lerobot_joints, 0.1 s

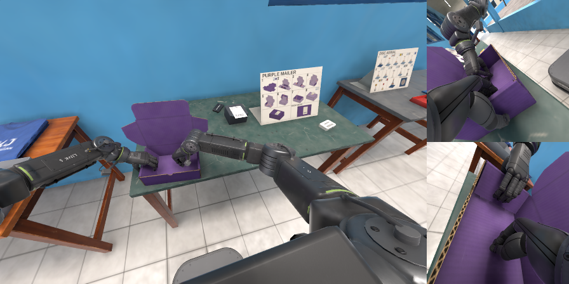R joints 57 19 -74 79 58 -56 0, 537 17 793, -5 -9 -99, 55 83 -10, 0, tips 11 40 103, 18 37 103, 4 41 104, -10 42 102, -24 44 92. L joints 80 41 -108 72 -45 51 95, 536 168 816, 0 -5 -100, 3 100 -5, 36, tips 13 -18 104, 18 -66 105, 4 -68 105, -10 -74 102, -23 -64 92. Torso joints 705. Base. Camera 127 -22 1375, 65 -19 -74, -27 -96 0
{"right_j1.pos": 56.6, "right_j2.pos": 19.1, "right_j3.pos": -74.4, "right_j4.pos": 79.5, "right_j5.pos": 58.4, "right_j6.pos": -56.3, "right_j7.pos": 0.0, "right_grip.pos": 0, "right_thumb_x.pos": 10.5, "right_thumb_y.pos": 39.9, "right_thumb_z.pos": 102.5, "right_index_x.pos": 17.5, "right_index_y.pos": 36.8, "right_index_z.pos": 103.5, "right_middle_x.pos": 3.9, "right_middle_y.pos": 41.0, "right_middle_z.pos": 103.8, "right_ring_x.pos": -10.4, "right_ring_y.pos": 42.1, "right_ring_z.pos": 102.1, "right_little_x.pos": -23.5, "right_little_y.pos": 43.6, "right_little_z.pos": 91.8, "left_j1.pos": 80.0, "left_j2.pos": 41.0, "left_j3.pos": -108.1, "left_j4.pos": 72.3, "left_j5.pos": -44.5, "left_j6.pos": 51.1, "left_j7.pos": 95.2, "left_grip.pos": 45, "left_thumb_x.pos": 13.0, "left_thumb_y.pos": -17.6, "left_thumb_z.pos": 103.6, "left_index_x.pos": 17.8, "left_index_y.pos": -65.6, "left_index_z.pos": 104.7, "left_middle_x.pos": 3.5, "left_middle_y.pos": -67.5, "left_middle_z.pos": 104.7, "left_ring_x.pos": -10.0, "left_ring_y.pos": -73.6, "left_ring_z.pos": 101.7, "left_little_x.pos": -23.0, "left_little_y.pos": -64.5, "left_little_z.pos": 91.7, "t1.pos": 705.2, "forward.pos": 0.0, "left.pos": 0.0, "turn_left.pos": 0.0}

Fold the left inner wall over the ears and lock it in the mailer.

{"right_j1.pos": 56.1, "right_j2.pos": 18.9, "right_j3.pos": -74.7, "right_j4.pos": 78.5, "right_j5.pos": 58.5, "right_j6.pos": -55.7, "right_j7.pos": -0.6, "right_grip.pos": 0, "right_thumb_x.pos": 17.4, "right_thumb_y.pos": 69.2, "right_thumb_z.pos": 83.7, "right_index_x.pos": 15.9, "right_index_y.pos": 22.7, "right_index_z.pos": 95.2, "right_middle_x.pos": 4.3, "right_middle_y.pos": 32.4, "right_middle_z.pos": 99.5, "right_ring_x.pos": -10.5, "right_ring_y.pos": 42.2, "right_ring_z.pos": 102.2, "right_little_x.pos": -23.5, "right_little_y.pos": 43.7, "right_little_z.pos": 91.8, "left_j1.pos": 79.6, "left_j2.pos": 38.6, "left_j3.pos": -108.2, "left_j4.pos": 68.3, "left_j5.pos": -45.0, "left_j6.pos": 54.1, "left_j7.pos": 92.7, "left_grip.pos": 36, "left_thumb_x.pos": 13.1, "left_thumb_y.pos": -20.5, "left_thumb_z.pos": 103.8, "left_index_x.pos": 17.7, "left_index_y.pos": -61.7, "left_index_z.pos": 105.1, "left_middle_x.pos": 3.6, "left_middle_y.pos": -64.5, "left_middle_z.pos": 104.7, "left_ring_x.pos": -10.0, "left_ring_y.pos": -73.4, "left_ring_z.pos": 101.7, "left_little_x.pos": -23.0, "left_little_y.pos": -61.6, "left_little_z.pos": 91.7, "t1.pos": 704.5, "forward.pos": 0.1, "left.pos": -0.1, "turn_left.pos": 0.0}
